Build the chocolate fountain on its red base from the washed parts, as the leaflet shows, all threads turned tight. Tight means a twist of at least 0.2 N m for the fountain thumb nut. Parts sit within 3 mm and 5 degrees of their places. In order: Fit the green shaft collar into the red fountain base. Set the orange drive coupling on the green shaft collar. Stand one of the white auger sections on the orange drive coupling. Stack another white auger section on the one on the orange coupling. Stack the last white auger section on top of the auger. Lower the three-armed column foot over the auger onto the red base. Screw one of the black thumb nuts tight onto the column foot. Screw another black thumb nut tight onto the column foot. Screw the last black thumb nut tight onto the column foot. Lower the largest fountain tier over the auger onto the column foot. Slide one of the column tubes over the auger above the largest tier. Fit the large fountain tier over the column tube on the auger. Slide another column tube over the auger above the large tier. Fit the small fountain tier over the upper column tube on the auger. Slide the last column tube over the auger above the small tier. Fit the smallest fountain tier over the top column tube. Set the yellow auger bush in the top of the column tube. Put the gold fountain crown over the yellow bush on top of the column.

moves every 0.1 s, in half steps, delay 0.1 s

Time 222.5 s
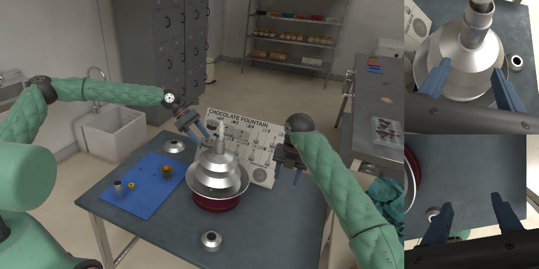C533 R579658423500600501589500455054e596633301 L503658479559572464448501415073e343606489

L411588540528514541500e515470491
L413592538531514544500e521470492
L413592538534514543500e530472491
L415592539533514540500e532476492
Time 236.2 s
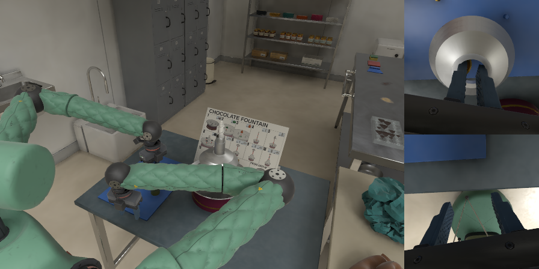C533 R439703420503599510596500470054e561642397 L454701473500600500569500573015e332619492

L499540478500502500500
L500534491
L499522497
L501514498
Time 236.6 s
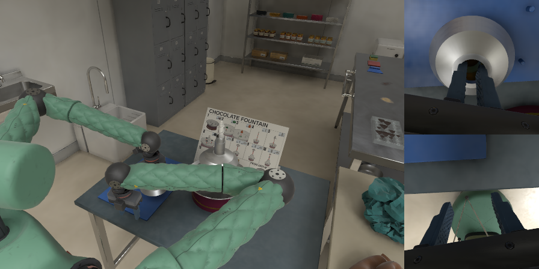C533 R439703420503599510596500470054e561642397 L454708470500600500569500572015e333623492

L501508498
L501506498
L501504498
hold
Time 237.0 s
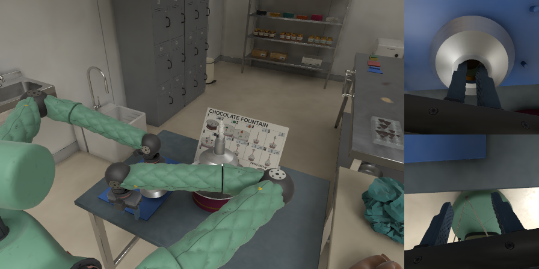C533 R439703420503599510596500470054e561642397 L454710470500600500569500572015e334625493

hold
hold
L500500500502500501493
L500500500502500501493
L501500498502500501493
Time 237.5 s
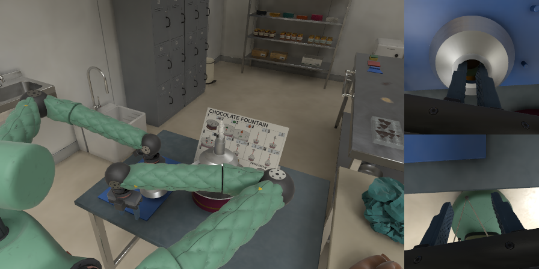C533 R439703420503599510596500470054e561642397 L454711470501600500569500572005e333625493

L499498497502500501495
L499496497
L501496498500500500500
hold
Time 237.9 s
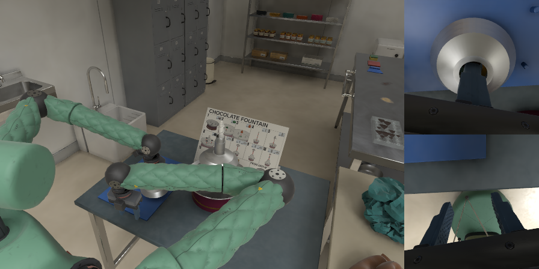C533 R439703420503599510596500470054e561642397 L454711470500600500570500572000e334625493

hold
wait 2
R509502510502496501500 L499482497
R517506527502492501500 L501464498500502500500e501486498
R533512554500482500500 L502450505500508500500e497480497
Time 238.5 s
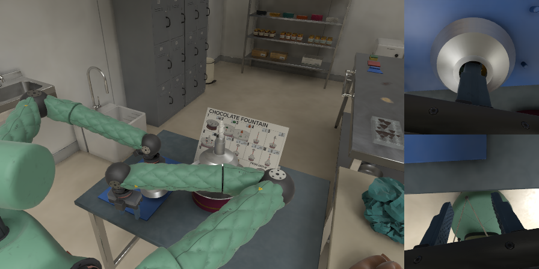C533 R440704422503599510596500472054e562643395 L453709470500600500570500572000e333623492

R547518577500472500500 L502448516498518499500e491484496
R554524591500468500500 L501470542495536496500
R553528593502466501500 L501502568493554495540
R542536579503472499500e510518487 L499532582491570496540
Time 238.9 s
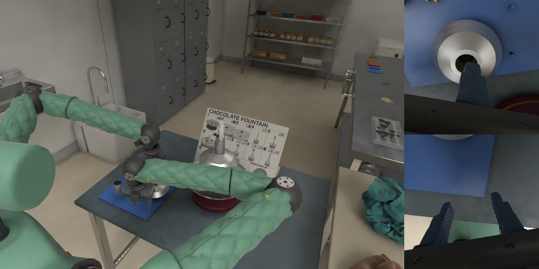C533 R450709439500599510600501493054e567646389 L454701477502600498583499555000e329623492

R526540555501482498500 L498550575490574498540
R510532533500490500500 L499558548495560498539e516548509
R503524514502496501500 L500558515496542498500e516536507
R501510503 L502542495498522499500
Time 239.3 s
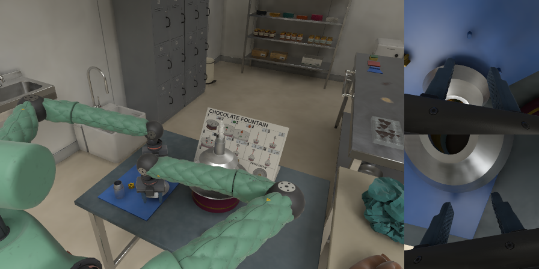C533 R455717451499600510600501506054e567649389 L453713491501599490599500511054e330632493

L500526489
L501510492
L500502496
hold
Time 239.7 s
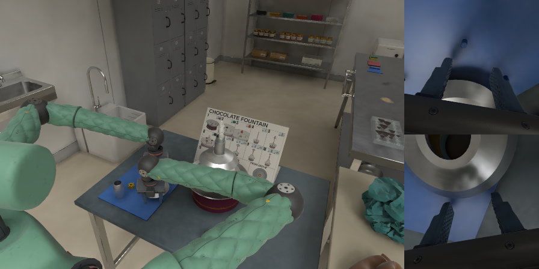C533 R455718451499599511600500506054e567650389 L454718490501599489600500505054e330634493

hold
R500498504 L501496492
R500498511498502499500 L502498486
R500498511 L501498483
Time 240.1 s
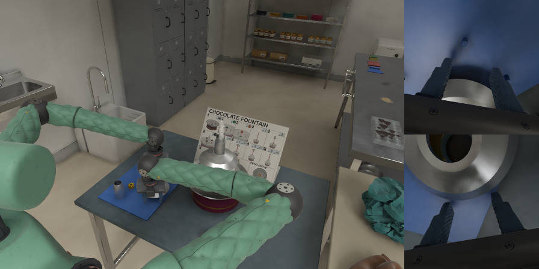C533 R455718452499599510600500505054e566650390 L454718489501599489600500505054e330634493

R500496509 L500498485
R499496506 L501496487
R499498506 L502496490
L502498490500498500500
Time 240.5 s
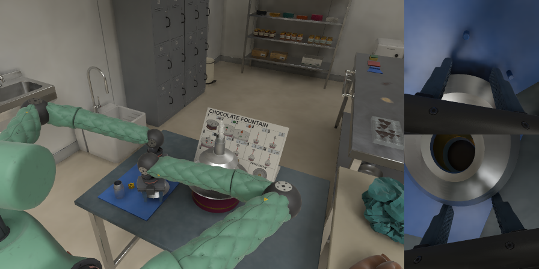C533 R455718454500600509600500505054e566650391 L454718487501599490600500505054e330634493

hold
hold
R500484504 L502486490
R500470504 L502472490
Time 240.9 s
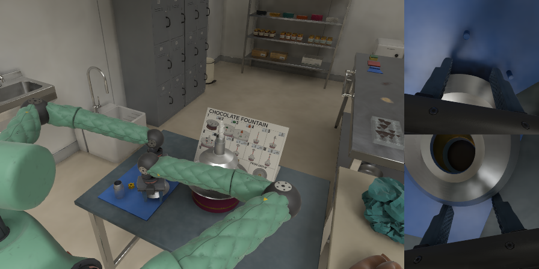C533 R455717454500600509600500505054e566649391 L454718487500600490600500505054e330634493

R501452503 L503454488
R504438500 L506438485e507474499
R514422493 L516420479e518466499
R525408487 L525408472e529466499
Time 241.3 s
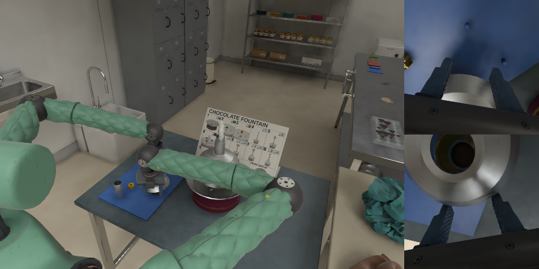C533 R456705453500600509600500505054e567642389 L455705486501600490600500505054e331627493

R533400484 L533400469e533464499
R538390482 L540392467e540458498
R541390481 L543390466e547456497
R543392482 L545392467e550456496
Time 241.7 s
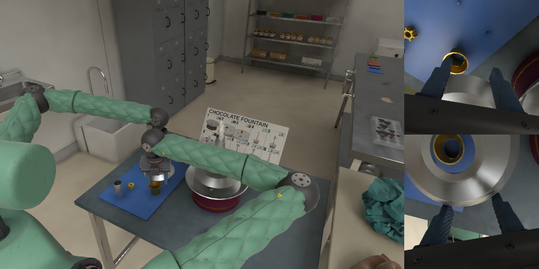C533 R464682448500600509600500505055e573630380 L463683481500600491600500506054e337616492

R544394484 L548394471e553458495
R548394486 L551396472e558458493
R551394488 L553396473498500499500e560460492
R555396489 L557396475e566462489
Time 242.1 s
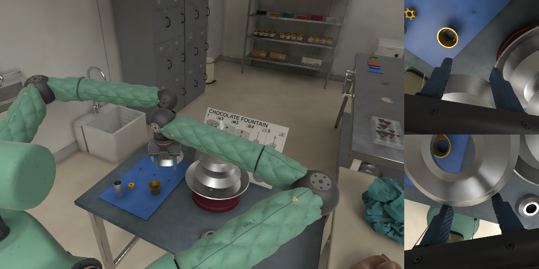C533 R475660444500600509600500505055e578620368 L473661477500600491600500505054e347605489

R559396491 L561396476e571462487
R561402494 L563400480e574462485
R565406500 L568404484e580466482
R571406503 L573406488e588468479
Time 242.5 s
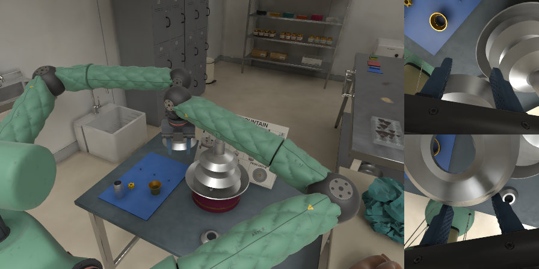C533 R487642442500600509600500505055e581614360 L485642475500600491600501505054e357597487

R577412508 L579414493e593472477
R583422515 L585422500e601478474
R592436525 L594436510e611488472
R594458535 L597456518e613500471
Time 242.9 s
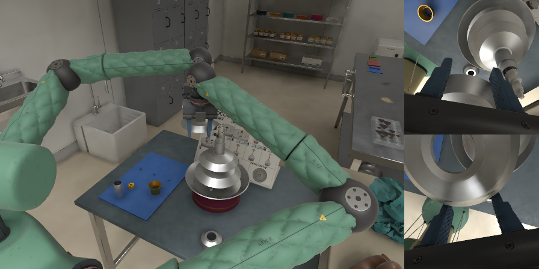C533 R508623444499600509600500505055e584609348 L506623477500600490600501505054e381588479

R586486542 L589484526e604514476
R571512542 L573510528e590526483
R541528531 L545528517e560532493
R518534519 L520534504e537532501
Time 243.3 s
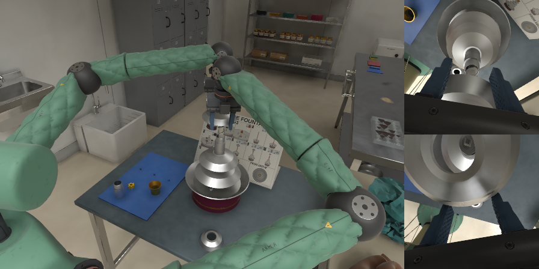C533 R523624451499600508600501505055e585611346 L522624484500600490600501505054e395589476

R500528509 L504528495e520528504
R496520505 L499518488
R497510503 L499510488
hold
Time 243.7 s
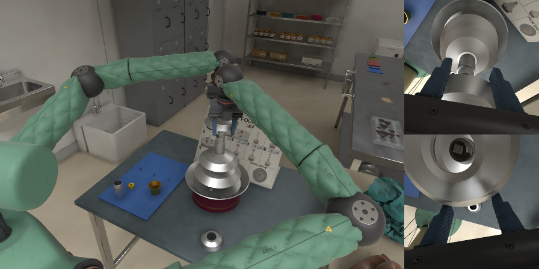C533 R524630451499600509600500505055e587615345 L523630485500600491600500505054e397593477

hold
hold
R496498505
R496502505 L500500491
R497512507 L499510493
